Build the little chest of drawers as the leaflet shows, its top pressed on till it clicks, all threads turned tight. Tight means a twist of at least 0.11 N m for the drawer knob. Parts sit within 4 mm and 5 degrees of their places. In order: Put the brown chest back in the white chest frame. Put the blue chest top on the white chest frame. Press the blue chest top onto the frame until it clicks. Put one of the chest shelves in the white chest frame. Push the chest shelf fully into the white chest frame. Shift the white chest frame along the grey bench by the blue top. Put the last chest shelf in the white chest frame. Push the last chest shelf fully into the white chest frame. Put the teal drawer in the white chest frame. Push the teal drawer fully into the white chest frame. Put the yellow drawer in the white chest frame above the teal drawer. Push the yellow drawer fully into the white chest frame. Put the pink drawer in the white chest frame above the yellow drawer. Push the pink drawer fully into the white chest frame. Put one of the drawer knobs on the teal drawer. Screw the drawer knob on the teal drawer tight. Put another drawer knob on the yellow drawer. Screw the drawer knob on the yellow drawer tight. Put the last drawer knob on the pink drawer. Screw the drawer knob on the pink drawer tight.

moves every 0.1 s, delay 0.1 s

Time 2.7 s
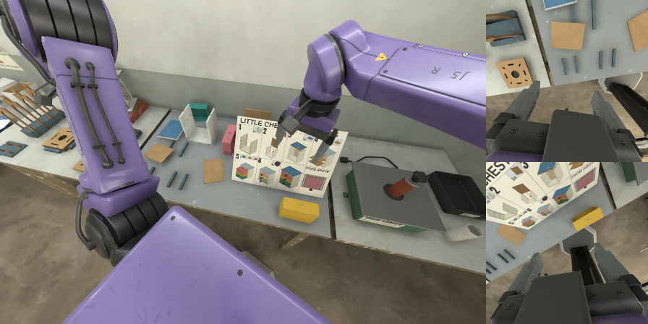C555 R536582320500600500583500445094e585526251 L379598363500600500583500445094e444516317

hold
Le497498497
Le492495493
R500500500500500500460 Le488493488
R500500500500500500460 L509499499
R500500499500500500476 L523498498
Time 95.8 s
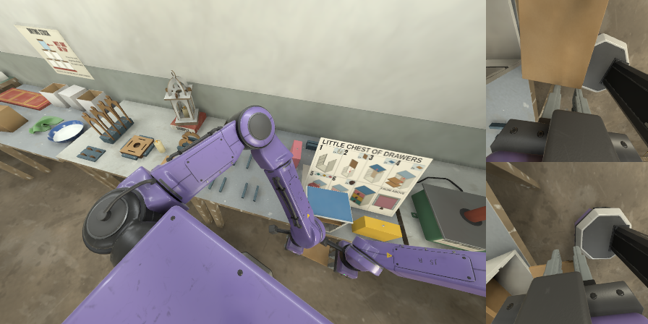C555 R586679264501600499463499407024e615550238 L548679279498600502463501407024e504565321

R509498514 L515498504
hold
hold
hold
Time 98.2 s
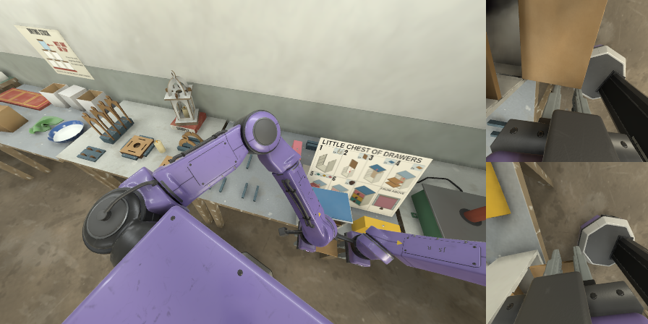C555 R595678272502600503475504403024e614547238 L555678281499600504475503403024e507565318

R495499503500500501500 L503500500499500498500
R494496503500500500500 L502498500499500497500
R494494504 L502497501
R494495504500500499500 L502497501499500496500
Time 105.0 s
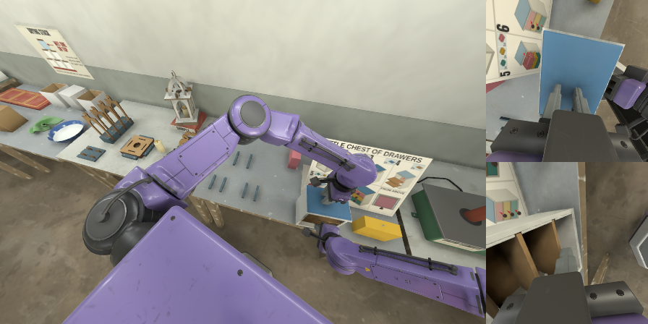C554 R580679295512582556484558420000e622573232 L579648313500600503480503402024e502560323

R471485471488467495500 L471471514e469475519
R470479475483455492500 L452473522e455473527
R478474478480450489500 L440477530499500500500e443475530
R497466481480449486500 L432479535e435477529
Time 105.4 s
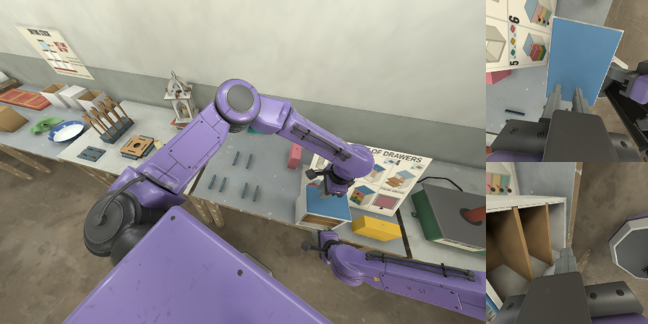C554 R572674286500587550510549414000e620563234 L571640317501600504479504402024e494553328

R518456483482452483500 L431480535e431481525
R538445489486460482500 L431479534499500501500e429484520
R549438495491469482500 L431479532e428487514
R554434503497478484500 L430479533499500501500e426490508
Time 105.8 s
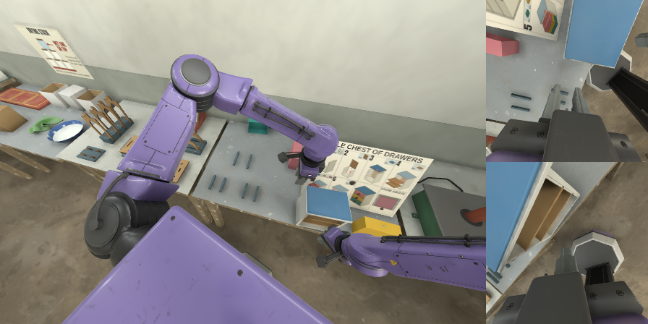C555 R575662280494596529563526427000e601531242 L550633327501600503479503402024e472546335

R552434509501484487500 L430480533e425496503
R544442510503489490500 L430480534e424501498
R535453509503492492500 L431480534499500501500e426505493
R522471506 L431480534e429510489
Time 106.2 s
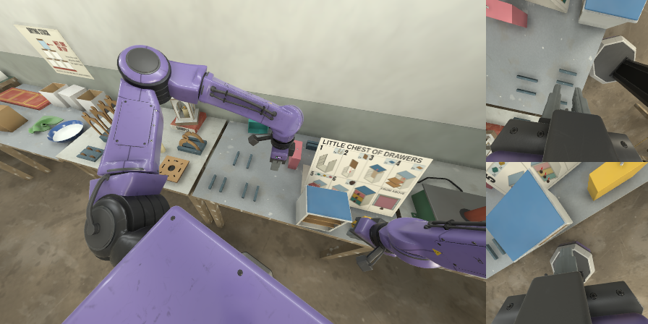C555 R592640282503596528580514442000e578511235 L527626338501600502479502402024e447544337

R511485503 L431480534e431513484
L431480534499500502500e435518481
L434481533e441522479
L444484528
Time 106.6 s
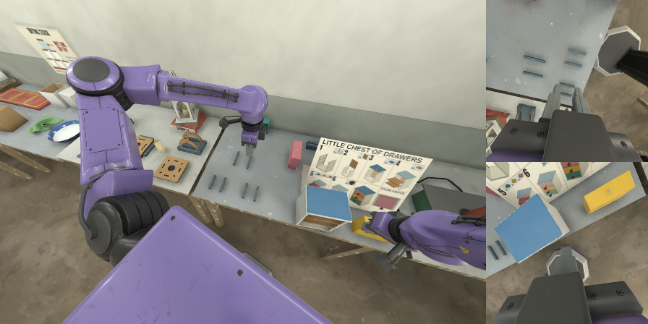C555 R597633283506595530583511446000e573507231 L505619349501600501480501402024e423548333

L456488521
L473492513
hold
L496499502
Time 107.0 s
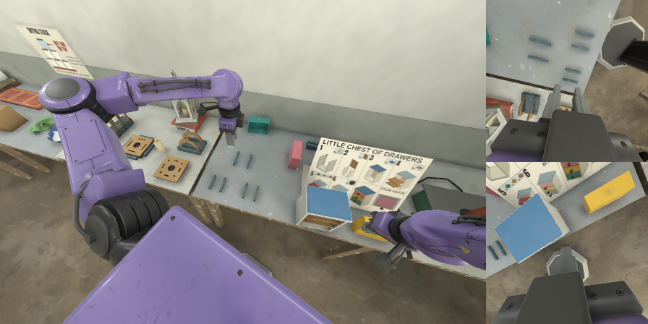C555 R597633283506595530583511446000e573507231 L489614357501600500480500402024e410554327

hold
L500500500500500500500
R500500500
B501500502
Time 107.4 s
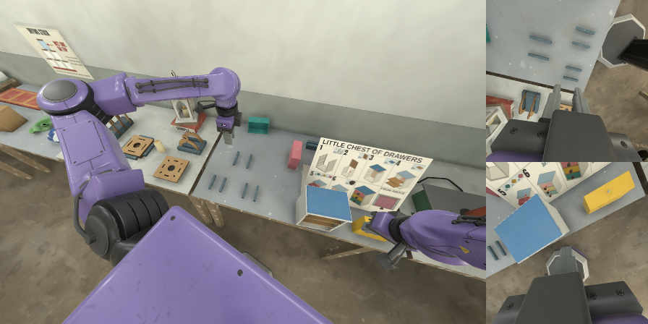C555 R597633283506595530583511446000e573507231 L488614357500600500480500402024e409554327

B505500510
B510500521
R500501502 L499501501 B516500534
B521501545
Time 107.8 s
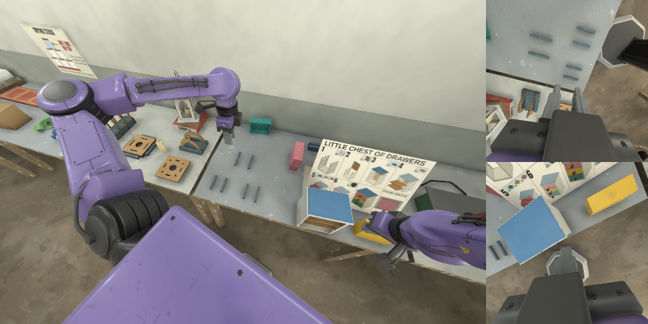C554 R597633284506595530583511446000e573507232 L488614358500600501480501402024e410554328

B526501555
R499500502 B530502564
L499500501 B534502570
B536503577
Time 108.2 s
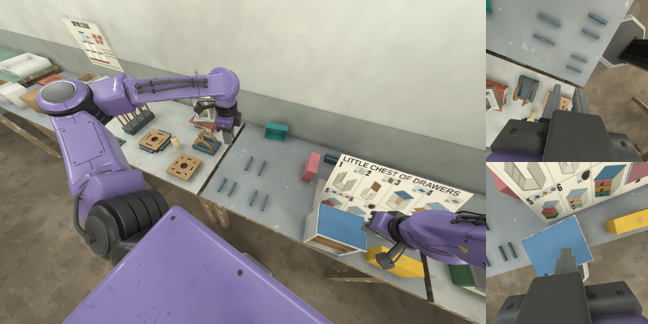C555 R597633284506595530583511446000e573507232 L487614357500600500480500402024e409555327

L499500501 B538503580
B540503584
R499499501 B541503585
B541503585
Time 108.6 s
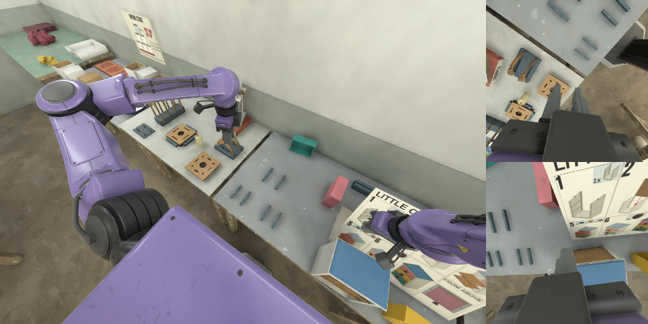C555 R597633284506595530583511446000e572507232 L487614358500600500480500402024e409555327

B539503584
B538503579
B535503574
B532502566
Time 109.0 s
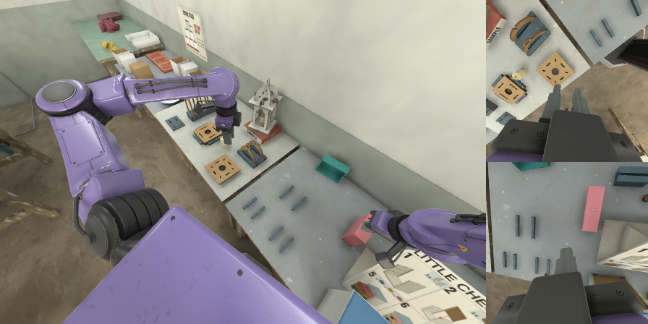C555 R597633284506595529583511446000e572507232 L487614357500600500480500402024e409555326

R500500499 B528502557
R500500498 B523502548
B518501538
B513501526
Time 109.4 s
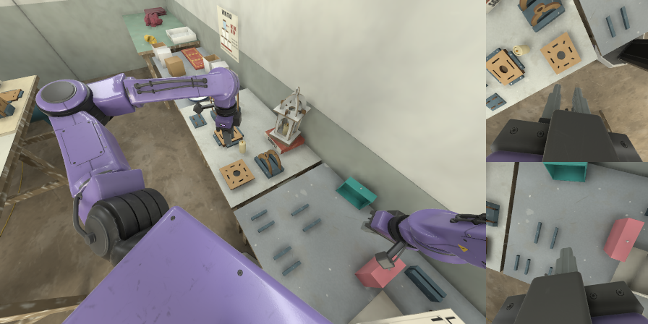C555 R597633284506595529583511446000e572507231 L487614357500600500480500402024e409555326

L501499498 B508501515
R501499498
hold
hold
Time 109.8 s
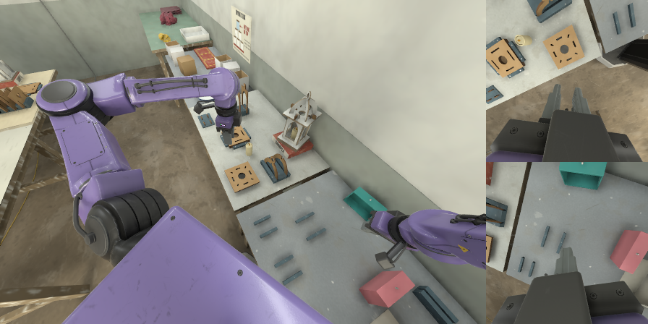C555 R597633284506595529583511446000e573507231 L487614357500600500479500402024e409555326

hold
hold
hold
hold
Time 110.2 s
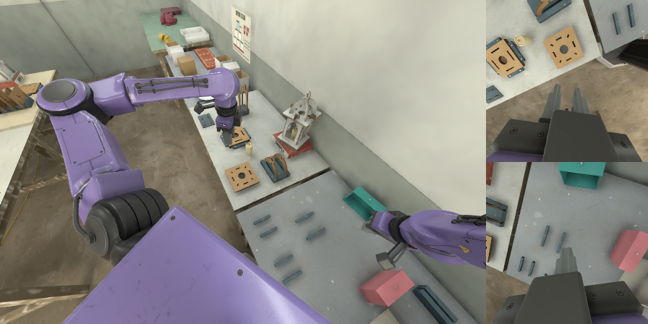C555 R597633284506595530583511446000e573507232 L487614358500600500480500402024e409554327

R500500499
hold
hold
hold
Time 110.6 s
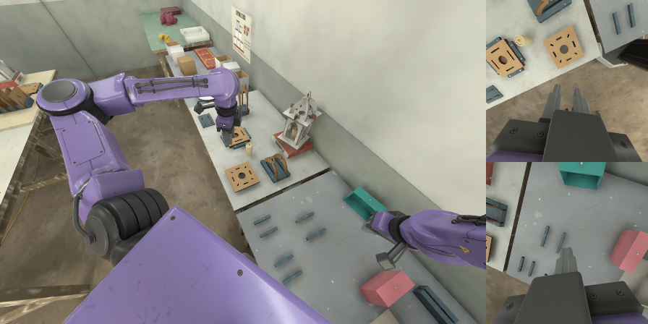C555 R597633284506595530583511446000e573507232 L487614357500600500480500402024e409554327

R509505508498493498540 B500500500
R519511516495485497540
R533519528492475495540
R543525537490467494528
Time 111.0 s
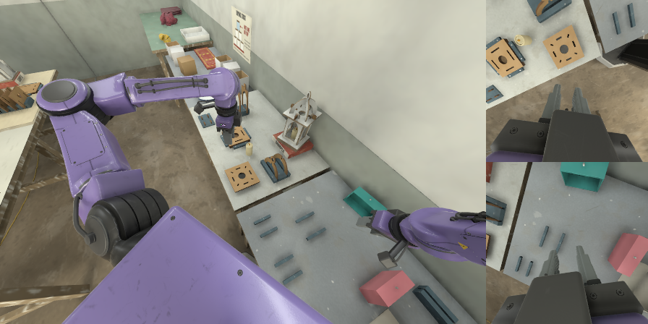C554 R599634286506596528586509451040e574509234 L487614358500600500480500402024e409555327

R550529543489462493500
R552530545488459493500
R553530544488458494500
R552529544489458496500
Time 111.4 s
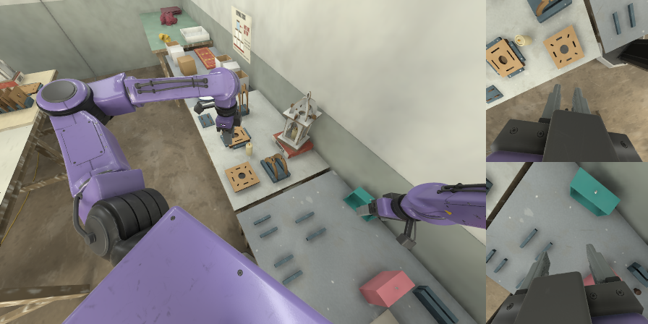C555 R614643298503598518599499488068e582521248 L487614357500600500480500402024e409554326

R552529544490459497500
R551528543490461498500
R544524536492466499500
R534518528494474499500
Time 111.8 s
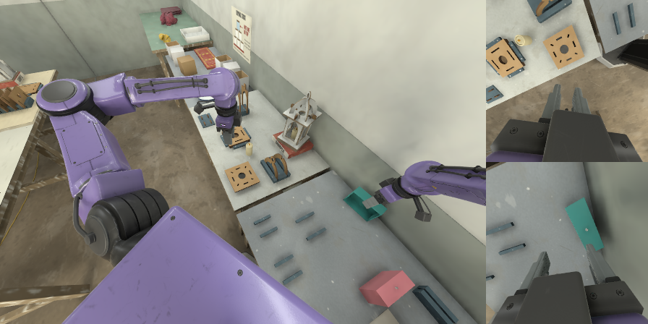C555 R631652313501600506594497535068e593543258 L487614357500600500480500402024e409555327

R520510516497484500500
hold
hold
hold
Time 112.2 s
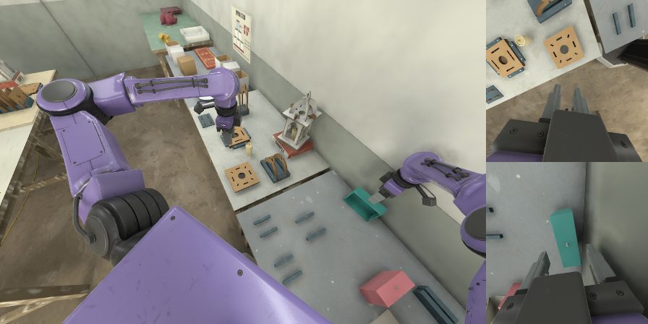C555 R639657320500600500583500556068e598560260 L487614357500600500480500402024e409554326

hold
hold
R501511501
R501522501
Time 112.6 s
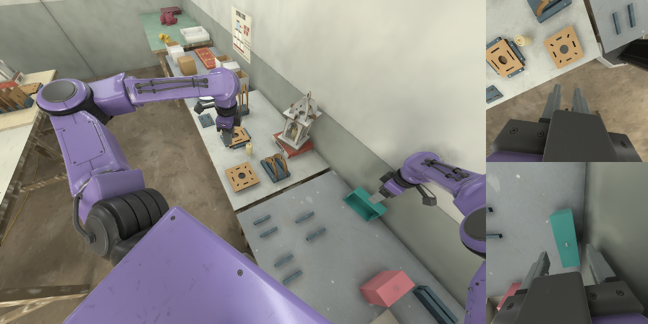C555 R639657320500600500582500557068e598560261 L487614357500600500480500402024e409554327

R500532500
R501534500
R500529500
R500521501
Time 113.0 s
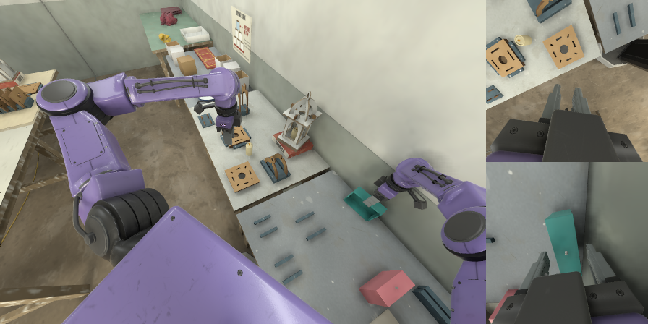C555 R640667321500600500582500557068e598568261 L487614357500600500479500402024e409554327

R500512500
hold
hold
hold
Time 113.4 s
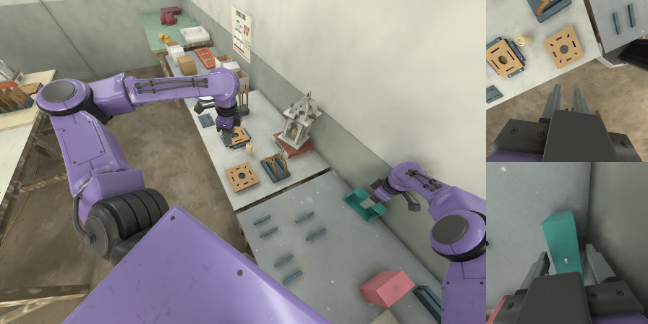C555 R640671321500600500582500557068e598573261 L487614357500600500480500402024e409554327

R500499500500500499462
hold
hold
R500500500
hold
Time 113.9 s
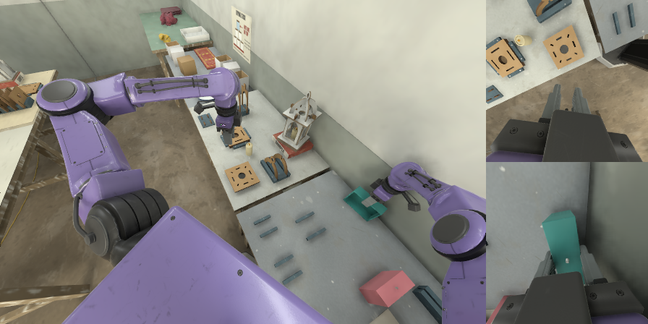C555 R640671321501600500582499557045e598573262 L487614357500600500480500402024e409554327

hold
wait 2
Re509502494
Re513502489
Re517505487
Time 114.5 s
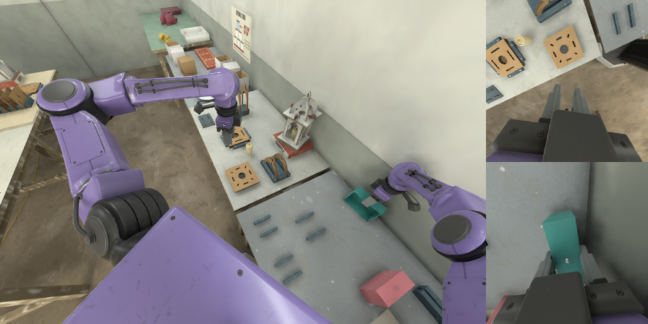C555 R640671321501600500582499557045e598573261 L487614357500600500480500402024e409554327

Re516506487
Re514507488
R500500500e513508489
Re512509488
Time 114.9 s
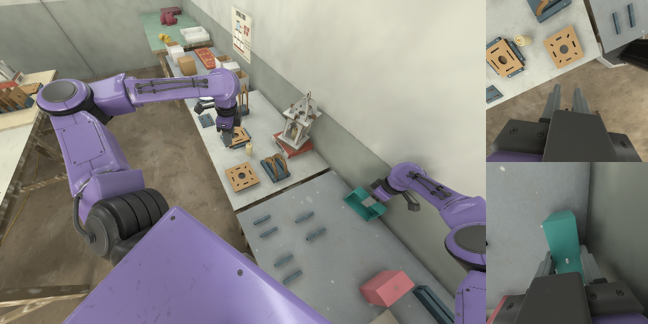C555 R640671321501600500582499557045e604575257 L487614357500600500480500402024e409554327

Re512512488
Re511513489
Re510514487
Re509516489
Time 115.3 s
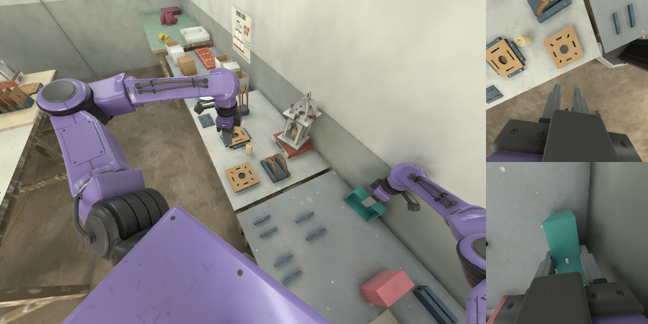C555 R640671321501600500582499557045e607578253 L487614357500600500480500402024e409554327

R500496500
R500484500e509498489
R496469499500500502500e512484487
R486452498501501505500
